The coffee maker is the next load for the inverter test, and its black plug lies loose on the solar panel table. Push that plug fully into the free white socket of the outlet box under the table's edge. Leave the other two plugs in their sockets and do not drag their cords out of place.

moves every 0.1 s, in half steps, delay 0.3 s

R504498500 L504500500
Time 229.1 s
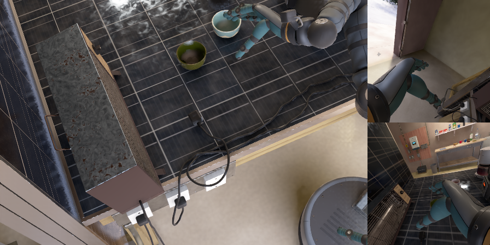C562 R513716424420559494483487598096t515488623i521606624m504606625r487607622l472604602e591720451 L560741293415549520526506596096t515512623i521394624m504394625r487393622l472396602e640745256

hold
Ri501500500r500489501l500498501
Ri502500500m501500500r500458494l502476507 L502498500
Rm502500500r502436467l506446496
Rm502500500r503448447l507438468
Ri501500500r502476454l504461454
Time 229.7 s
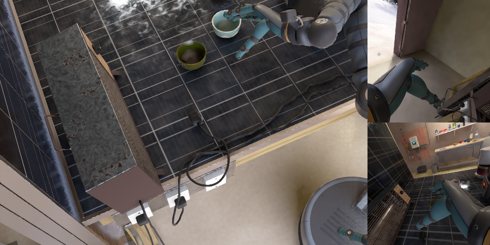C562 R513716424420560494483487598096t515488623i521606624m504606625r487605622l472604602e591720451 L560741292415549520526506596096t515512623i521394624m504394625r487393622l472396602e641745256

Rr501496475l502487462
Rr500500493l500501484
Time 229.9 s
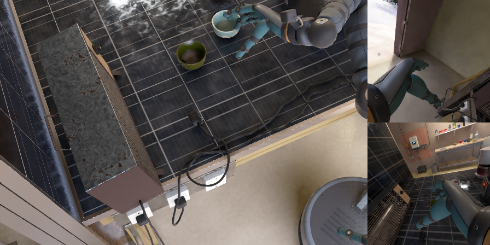C562 R513716424420560494483487598096t515488623i523605624m505606625r488565615l474579609e591720451 L560741292415549520526506596096t515512623i521394624m504394625r487393622l472396602e640745256

Ri500498501r500500496l501500495
R500502502500494500500t500506501i500491501m500494500l501500497
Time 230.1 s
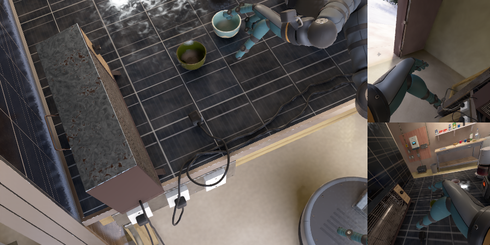C562 R513716424420560494483487598096t515488623i523605624m506606625r490540571l478538570e591720451 L560741292415549520526506596096t515512623i521394624m504394625r487393622l472396602e640745256

R496508502498482496500t500511501i500486501m500488500
R494512502496470494500t500511501i500488500m500488500l500500499
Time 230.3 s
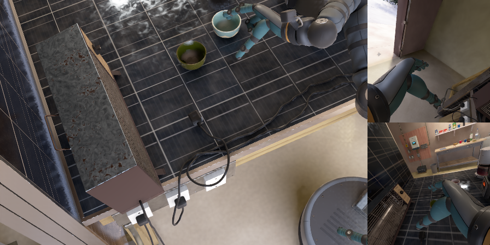C562 R513716424420560494483487598096t515488623i524605624m506606625r490540568l478539562e591720451 L560741292415549520526506596096t515512623i521394624m504394625r487393622l472396602e640745256

R490514505495462492500t500512500i500490499m500488500
R488520505497456490500t500512500i500496500m500488500e503566510
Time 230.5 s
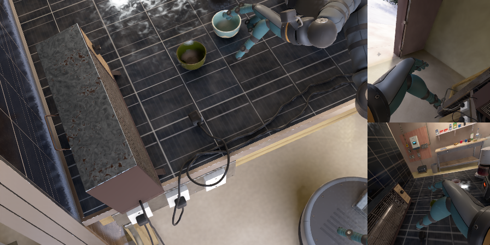C562 R512717424421560491479487597095t515491624i523599626m506603625r490540566l479539560e593723452 L560741292415549520526506596096t515512623i521394624m504394625r487393622l472396602e640745256

R486524503497452490500t500506500i500495500m500495500e493570507
R482528499497448490500t500505500m500495500
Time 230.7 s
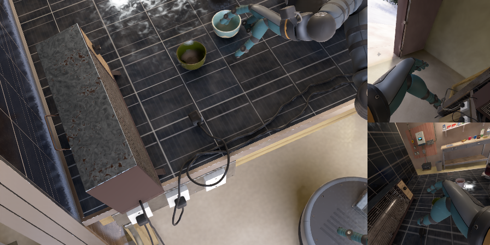C562 R511719424424562479466490594079t515499624i523591625m506595625r490540566l479539560e595728453 L560741292415549520526506596096t515512623i521394624m504394625r487393622l472396602e640745256

R482530499497448492500t500504500i500496500m500499500
R478538498500450494500t500512500i500494500m500495499r500500498l500500498
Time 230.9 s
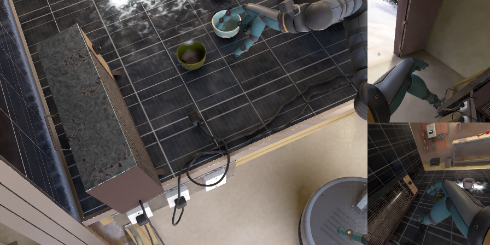C562 R510720424429564469454492589070t515504624i523588625m506589625r490540566l479539560e595733454 L560741293415549520526506596096t515512623i521394624m504394625r487393622l472396602e640745256

R473548494502450496500t500503500i500498500m500498500r500500501l501500500
R467562489504450496500t500498500i500501500m501500500r500500501
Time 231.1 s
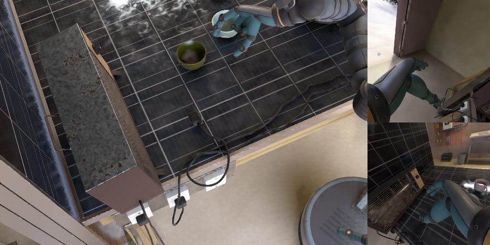C562 R508724424440566455437496578064t515507624i523586625m506587625r490540566l479539560e595739454 L560741293415549520526506596096t515512623i521394624m504394625r487393622l472396602e640745256

R463574483505452494500m500501500
R458580479511454493500m500501500
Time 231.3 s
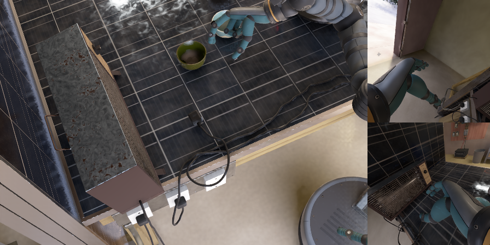C562 R506728423451567444423498564058t515511624i523583625m506585625r490540565l478539559e594743454 L560741293415549520526506596096t515512623i521394624m504394625r487393622l472396602e640745256

R456578477515454491500
R458568479517454489500
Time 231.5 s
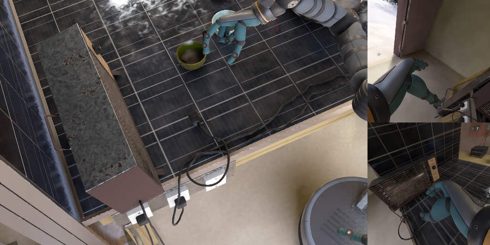C562 R501737421468569435410500544057t515511624i523583625m506584625r490540566l479539560e589748453 L560741293415549520526506596096t515512623i521394624m504394625r487393622l472396602e640745256

R460558481517454489500
R462554481519454486500
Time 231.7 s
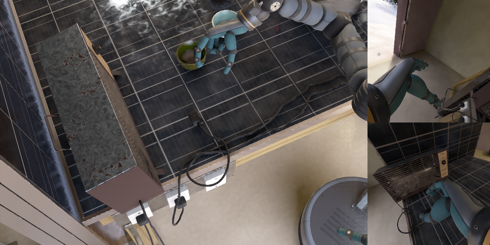C562 R497747418482572433404501527060t515510624i523584625m506584625r490540566l479539560e583748452 L560741293415549520526506596096t515512623i521394624m504394625r487393622l472396602e640745256

R464552483519454486500
R468556482519456486500
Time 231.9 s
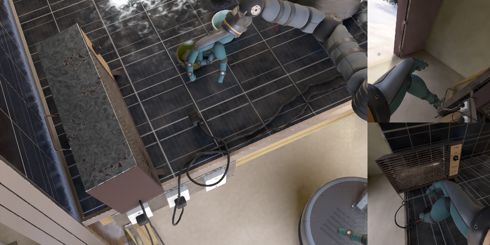C562 R492754416498577436401505509060t515509624i523584625m506584625r490540566l479539560e575746450 L560741292415549520526506596096t515512623i521394624m504394625r487393622l472396602e641745256

R470564482519456484500
R479568486517462487500
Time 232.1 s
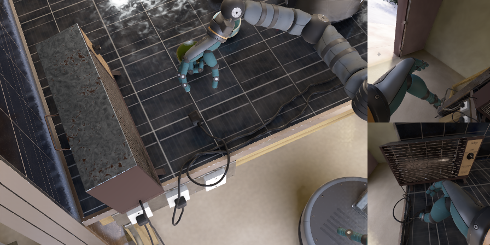C562 R489759415510580441401509496060t515509624i523584625m506584625r490540566l479539560e570745448 L560741293415549520526506596096t515512623i521394624m504394625r487393622l472396602e641745256

R489568489513472491500
R498560494507484493500
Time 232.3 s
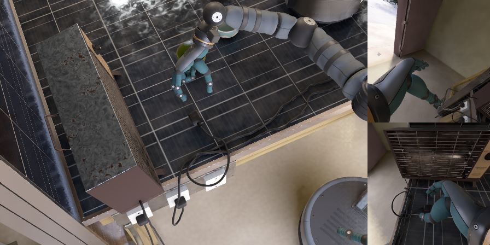C562 R485767412528583452405518475060t515509624i523584625m506584625r490540566l479539560e555740439 L560741292415549520526506596096t515512623i521394624m504394625r487393622l472396602e641745256

R502546498504492498500
R504528500
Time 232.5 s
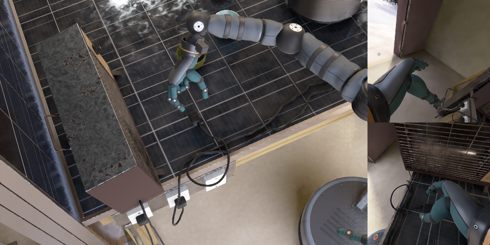C562 R483775411539584461410525463060t515509624i523584625m506584625r490540566l479539560e550739434 L560741292415549520526506596096t515512623i521394624m504394625r487393622l472396602e641745256

R504510500
hold
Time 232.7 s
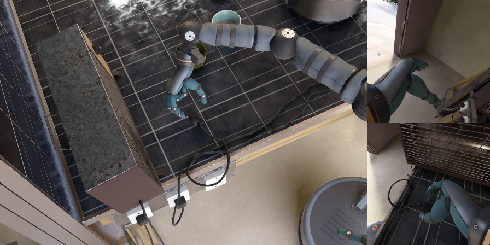C562 R483782411543583465413528459060t515509624i523584625m506584625r490540566l479539560e548740432 L560741292415549520526506596096t515512623i521394624m504394625r487393622l472396602e641745256

hold
hold
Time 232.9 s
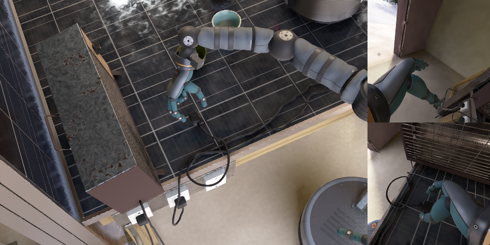C562 R483784411543584466413528459060t515509624i523584625m506584625r490540566l479539560e548740432 L560741292415549520526506596096t515512623i521394624m504394625r487393622l472396602e641745256

hold
R506496500
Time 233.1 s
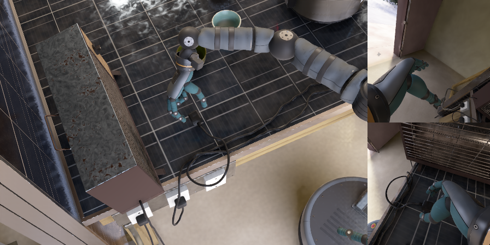C562 R483785411542584466413527459060t515509624i523584625m506584625r490540566l479539560e548740432 L560741292415549520526506596096t515512623i521394624m504394625r487393622l472396602e641745256

hold
R506496500
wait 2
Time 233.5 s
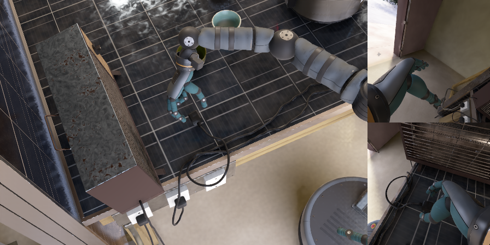C562 R483784411542584466413527459060t515509624i523584625m506584625r490540566l479539560e549740433 L560741292415549520526506596096t515512623i521394624m504394625r487393622l472396602e641745256

hold
R502508500t500505500i500495500m500495500
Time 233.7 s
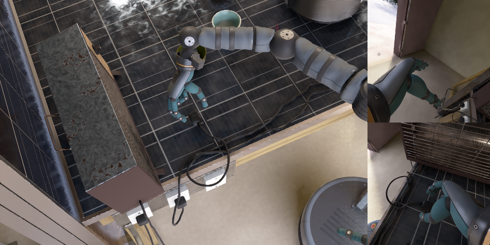C562 R483784411542584466413527459060t515509624i523584625m506584625r490540566l479539560e549740433 L560741292415549520526506596096t515512623i521394624m504394625r487393622l472396602e641745256

R500518500
R500528502502500498500t500505500i500495500m500495500
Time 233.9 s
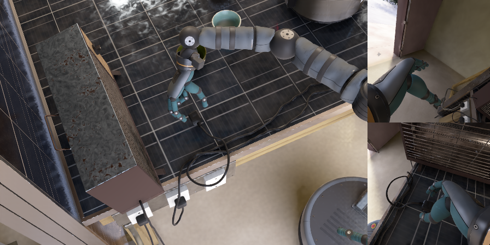C562 R483784411542584466413527459060t515509624i523584625m506584625r490540566l479539560e549740433 L560741292415549520526506596096t515512623i521394624m504394625r487393622l472396602e641745256

R502534502t500508500i500497500m500497500r500500499l500500499
R504530504t500501500i500499500m500499500r500500499l499500500
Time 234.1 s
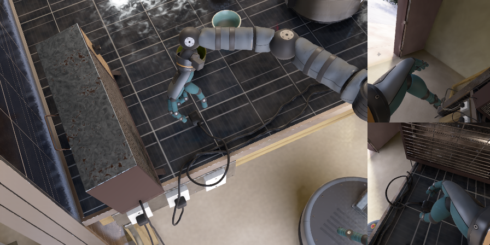C562 R483786411542584466413527459056t515511624i523582625m506582625r490540566l479539560e549740433 L560741292415549520526506596096t515512623i521394624m504394625r487393622l472396602e641745256

R506524504t500506500i500496500m500497500l500500499
R508518503t500497500i500501500m500501500r500500501l500500501
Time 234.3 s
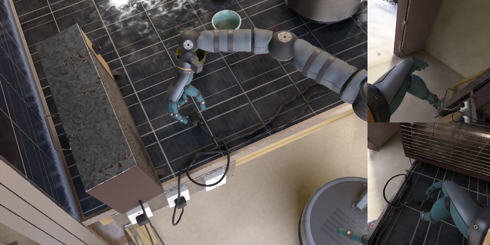C562 R483790411543584466413529459049t515515624i523579625m506579625r490540566l479539560e548740431 L560741292415549520526506596096t515512623i521394624m504394625r487393622l472396602e641745256

R508514501t500498500i500501500m500501500r500500501l501500500
R506506500
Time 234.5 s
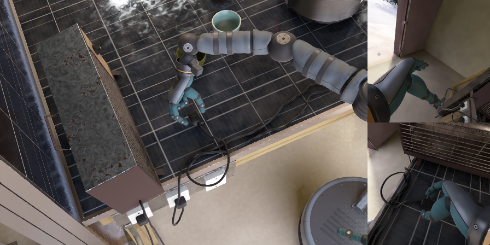C562 R483793411543584466413529459046t515517624i523578625m506578625r490540565l478539559e547741431 L560741292415549520526506596096t515512623i521394624m504394625r487393622l472396602e641745256

hold
hold
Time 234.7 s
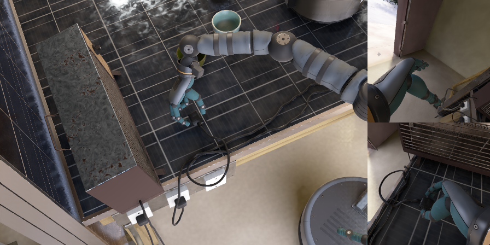C562 R483795412543584466413528459045t515517624i523577625m506578625r490540566l479539560e548741432 L560741292415549520526506596096t515512623i521394624m504394625r487393622l472396602e641745256

Rt500505500i500495500m500495500
hold
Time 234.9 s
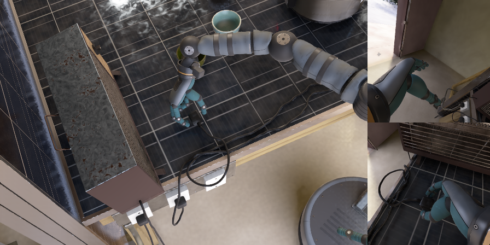C562 R484795412543584467413529459049t515515624i523579625m506579625r490540566l479539560e548741432 L560741292415549520526506596096t515512623i521394624m504394625r487393622l472396602e641745256

Rt500505500i500495500m500495500
Rt500504500i500495500m500495500
Rt500504500i500495500m500495500
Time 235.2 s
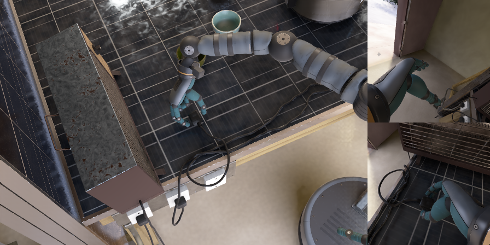C562 R484795412543584466413528459045t515517624i523576625m506577625r490540566l479539560e548741432 L560741292415549520526506596096t515512623i521394624m504394625r487393622l472396602e641745256

Rt500504500i500495500m500495500
Rt500504500i500495500m500495500
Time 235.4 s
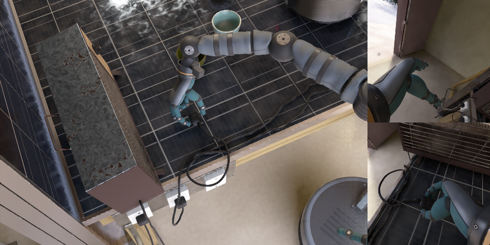C562 R484795412543584466413528459039t515520624i523574625m506574625r490540566l479539560e548741432 L560741292415549520526506596096t515512623i521394624m504394625r487393622l472396602e641745256

Rt500499500i500499500m500498500
Rt501515496i499493498m500494497r500500499l500500499
